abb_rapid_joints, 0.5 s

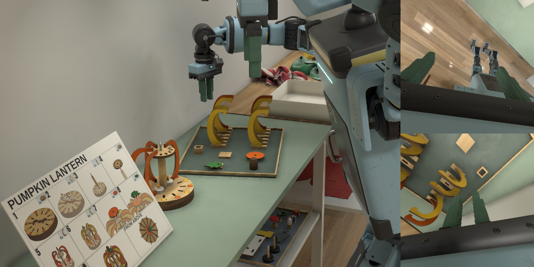R joints 79 82 -61 90 -93 93 52, 409 -567 193, -1 1 -100, 71 71 0, 19. L joints 6 135 45 104 -38 102 -138, 323 288 531, 0 0 -100, 0 -100 0, 110. Torso joints 485. Base. Camera 407 1362 812, 1 -93 -36, -100 0 -5
T_ROB_R: MoveAbsJ [78.7,81.9,-60.6,90.2,-93.1,93.4,52.3], vmax, fine, tool0;
T_ROB_R: g_MoveTo 19.4;
T_ROB_L: MoveAbsJ [6.5,135.2,45.0,103.6,-38.0,102.0,-138.1], vmax, fine, tool0;
T_ROB_L: g_MoveTo 110.0;
Set_torso [484.8];
Set_base [0.0,0.0,0.0];

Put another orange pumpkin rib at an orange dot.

T_ROB_R: MoveAbsJ [76.4,87.1,-59.4,74.0,-91.5,92.0,3.9], vmax, fine, tool0;
Set_base [-0.1,-0.1,0.0];
